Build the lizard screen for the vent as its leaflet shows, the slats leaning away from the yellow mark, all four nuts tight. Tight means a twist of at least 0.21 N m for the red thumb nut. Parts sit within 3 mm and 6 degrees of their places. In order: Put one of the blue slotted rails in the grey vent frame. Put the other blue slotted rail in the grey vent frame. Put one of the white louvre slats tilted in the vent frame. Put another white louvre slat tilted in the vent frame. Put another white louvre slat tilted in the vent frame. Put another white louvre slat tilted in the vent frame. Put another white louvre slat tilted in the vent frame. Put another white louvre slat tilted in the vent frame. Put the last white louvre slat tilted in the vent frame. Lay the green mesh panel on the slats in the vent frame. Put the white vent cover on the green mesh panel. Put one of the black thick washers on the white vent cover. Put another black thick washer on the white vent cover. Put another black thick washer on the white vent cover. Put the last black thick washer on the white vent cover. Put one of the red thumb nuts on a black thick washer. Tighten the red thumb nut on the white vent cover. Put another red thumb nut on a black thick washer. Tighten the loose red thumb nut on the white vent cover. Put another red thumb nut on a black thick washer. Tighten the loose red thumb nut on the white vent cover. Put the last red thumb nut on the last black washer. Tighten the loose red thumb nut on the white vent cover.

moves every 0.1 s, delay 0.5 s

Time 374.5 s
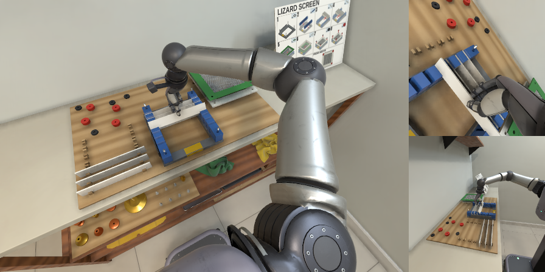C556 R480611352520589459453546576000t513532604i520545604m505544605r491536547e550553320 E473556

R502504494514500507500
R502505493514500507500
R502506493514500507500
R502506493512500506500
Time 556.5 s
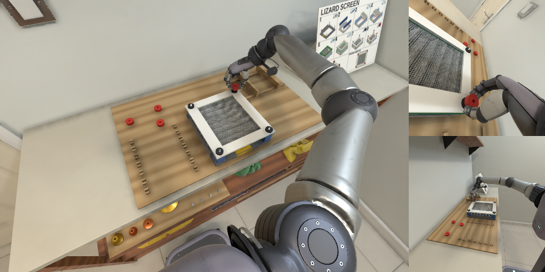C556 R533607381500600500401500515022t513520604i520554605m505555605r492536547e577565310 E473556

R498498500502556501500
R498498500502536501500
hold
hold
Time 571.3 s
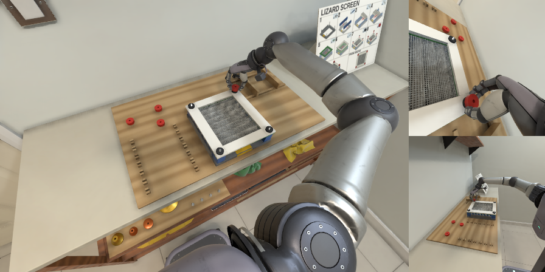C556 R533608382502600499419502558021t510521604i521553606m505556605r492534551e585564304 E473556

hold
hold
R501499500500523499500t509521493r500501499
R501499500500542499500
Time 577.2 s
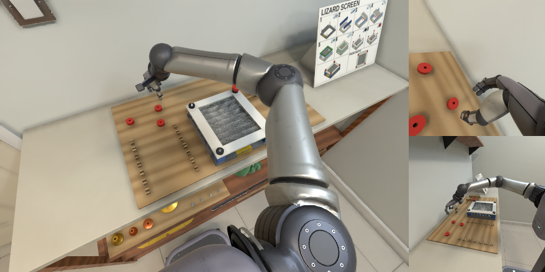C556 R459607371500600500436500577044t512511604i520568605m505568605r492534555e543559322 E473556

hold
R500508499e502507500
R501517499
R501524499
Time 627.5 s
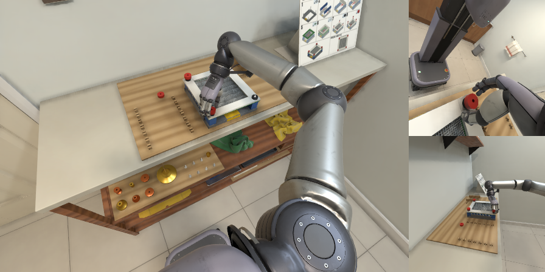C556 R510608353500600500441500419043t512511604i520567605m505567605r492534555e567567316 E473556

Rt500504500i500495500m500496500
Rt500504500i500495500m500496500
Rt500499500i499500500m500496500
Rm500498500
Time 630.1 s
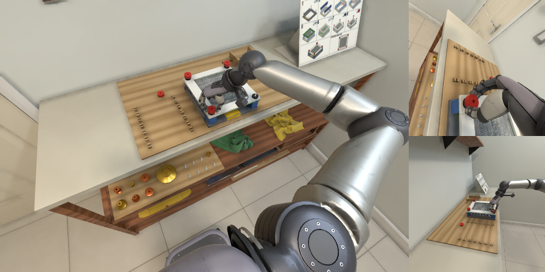C556 R510607353500600500404500529021t510521604i521554605m506556605r492536547e589566301 E473556

hold
hold
Rt509520493
R500499502500502499500
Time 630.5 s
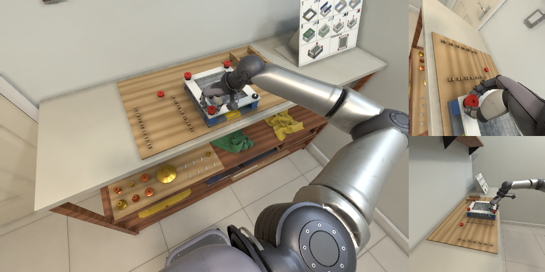C556 R510607353501600500417501555021t511521604i521553605m506556605r492536547e590566299 E473556

R500499502500518499500
R500499503500539499500
R500498503501543500500
R500498503501532500500
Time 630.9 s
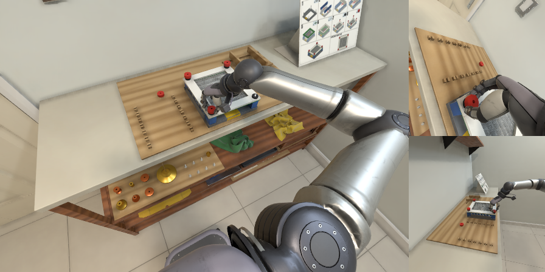C556 R509607353499600500424500565021t511521604i521553605m506556605r492536547e591566299 E473556

hold
R501498503501507500500t510521494
hold
hold
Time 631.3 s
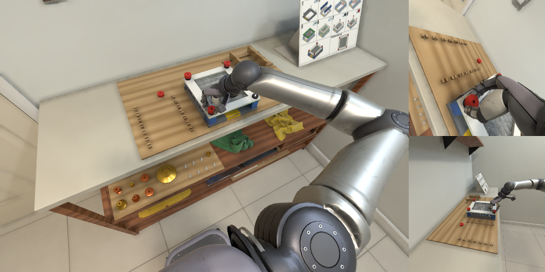C556 R509607353500600499439501579020t512522604i521553605m506557605r492536547e589566300 E473556

Rt510519494i498493498
Rt505509498i499497499m499496498
Rt500499500i500501500m500501500
Rt500498500i500502500m500502500
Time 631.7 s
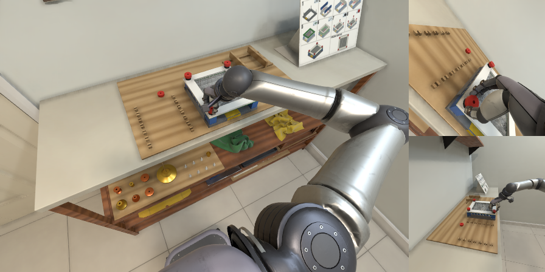C556 R509607353500600500456500590020t511521604i521552605m506556605r492536547e589565301 E473556

Rt500498500i500503500m500503500
Rt500498500i500503500m500504500
Rt500493499i500511500m500509500r500499503
Rt501492499i499512500r500499504
R499500499t501495500i499509500m499506500r500499504
Rr500499505
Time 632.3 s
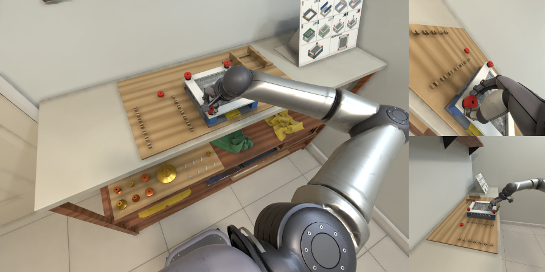C556 R510607354499600500457500590026t511518604i521555605m506558605r492536547e589565301 E473556

Rr500499504
Rt501501500r500499504
hold
Rr500500501
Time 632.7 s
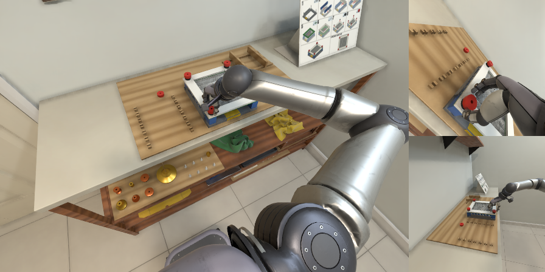C556 R510607354500600500457500590040t511512604i521564605m506565605r492535549e588565301 E473556

hold
hold
hold
hold
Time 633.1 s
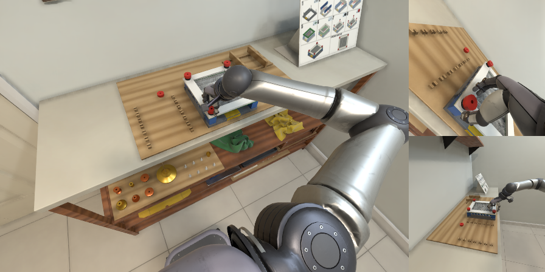C556 R510607354500600500457500590045t512510604i520567605m505568605r492534554e588565301 E473556

R499500499
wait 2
R498493500
R496484501
R494470502
R492460504e490492509
R485456509e485490514
R477460516
R467472523
R459484529
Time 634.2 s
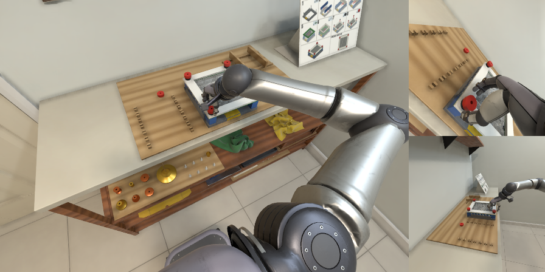C556 R509604354500600500457500590044t513511604i520567605m505568605r492534555e588564301 E473556

R454493531500499500500
R452497533
R451499533
R451500533e447496522
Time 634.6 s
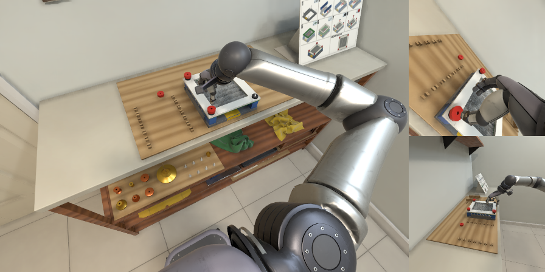C556 R504592358500600500457500590044t513511604i520567605m505568605r492534555e581561307 E473556

R451500533e445498519
R451500533e443500516
R451500533e440500512
R452501533
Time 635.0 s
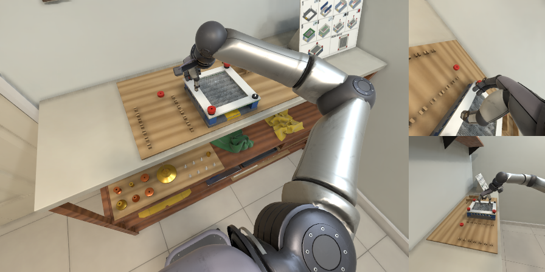C556 R492589366500600499456501590044t513511604i520567605m505568605r492534555e570557314 E473556

R456506530501499500500
R462514526
R472524519
R482531512
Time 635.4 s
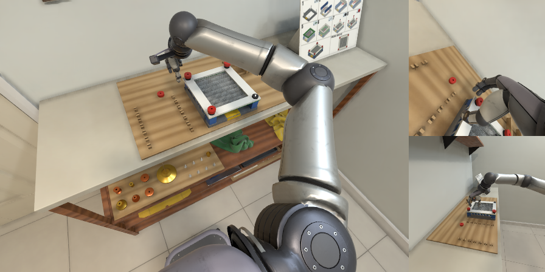C556 R477589377500600499456501590044t513511604i520567605m505568605r492534555e553556320 E473556

R490535507
R494536503
R496537502e496521502
R496536501
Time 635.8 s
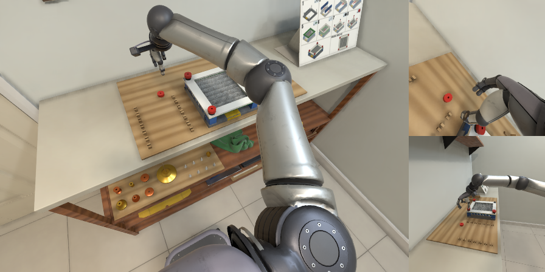C556 R463591387500600499456501590044t513511604i520567605m505568605r492534555e534556322 E473556

R497531501
R497524500
R498514500
R499507499
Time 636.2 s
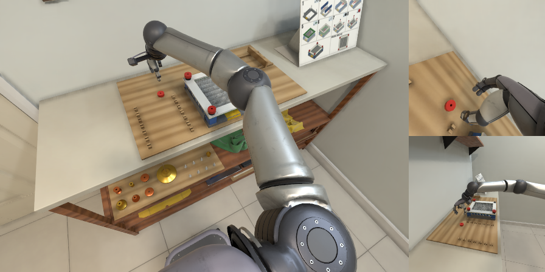C556 R458601390500600500455501589044t513511604i520567605m505568605r492534555e527561322 E473556

hold
hold
hold
hold
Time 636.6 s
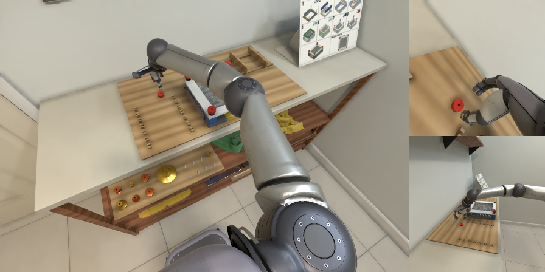C556 R457613391500600500455500589044t513511604i520567605m505568605r492534555e526567322 E473556

hold
hold
R500498498
R500497498
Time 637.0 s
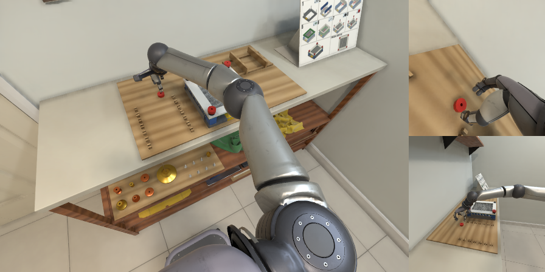C556 R457614391500600500455500589044t513511604i520567605m505568605r492534555e526568322 E473556

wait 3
R499508499
R500517499
R500525499
R500525499
R499521499
R499515498
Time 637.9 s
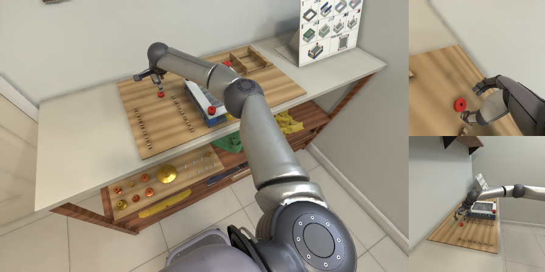C556 R457614391500600500455500589044t513511604i520567605m505568605r492534555e526567322 E473556

hold
R500503499
R500501499
hold
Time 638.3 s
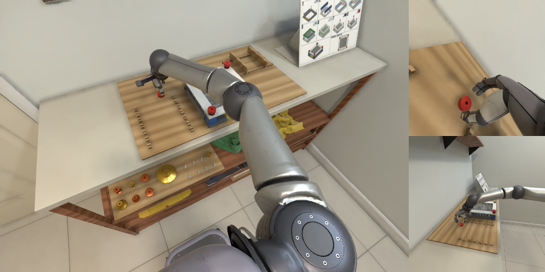C556 R457621391500600500455500589044t513511604i520567605m505568605r492534555e525571322 E473556

hold
hold
Rt500504500i500496500m500496500
Rt500505500i500495500
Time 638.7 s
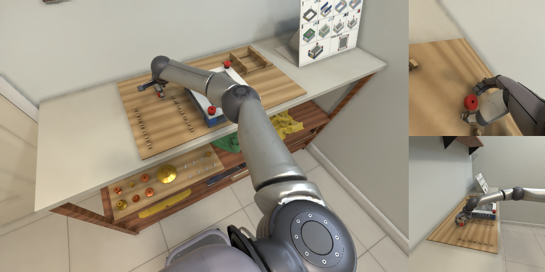C556 R457624391500600500455500589044t513511604i520567605m505568605r492534555e525572322 E473556

Ri500495500m500495500
Rt500504500i500495500m500496500
Rt500504500i500496500m500496500
Ri500496500m500496500
Rt500503500i500496500m500496500
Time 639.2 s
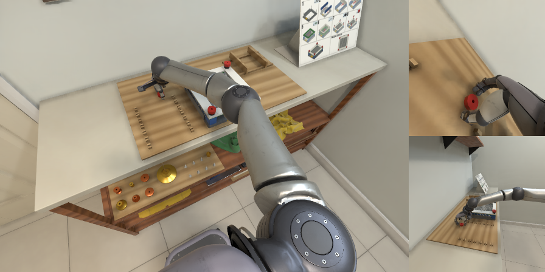C556 R457625391500600500455500589043t513512604i520567605m505567605r492534555e525572322 E473556

Rt500504500i500496500m500496500
Ri500496500m500496500
Rt500499500i500498500m500496500
Rt500502500m500499500
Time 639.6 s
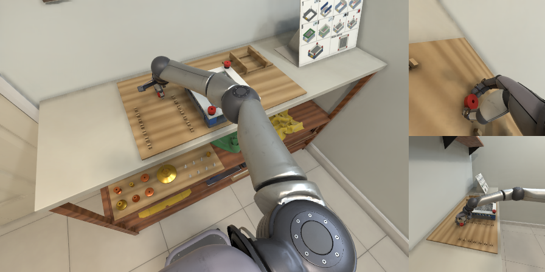C556 R457625391500600500455500589030t513517604i520560605m505561605r492534555e525572322 E473556

Rt500509498i499497499m500498499r500500498
Rt501515496i499495498m500496498
Rt501515496i499494498m500495498r500500497
Ri499493498m500493498
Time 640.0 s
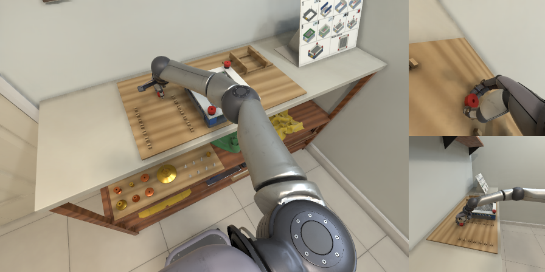C556 R457625391500600500455500589024t513519604i520556605m505557605r492534555e525572322 E473556

R500496498r500500498
R500493498r500500498
R500487499t501513497r500500498
R501480499
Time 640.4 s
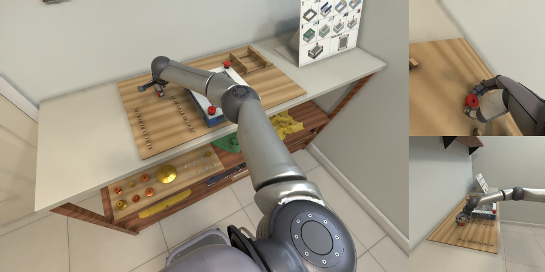C556 R457625391500600500455500589022t513521604i520555605m505557605r492534554e525572322 E473556

R502467498500499500500r500500498e506488501
R505455497500498500500e512483500
R510447496500496500500e516481501
R516445496500494500500r500501498
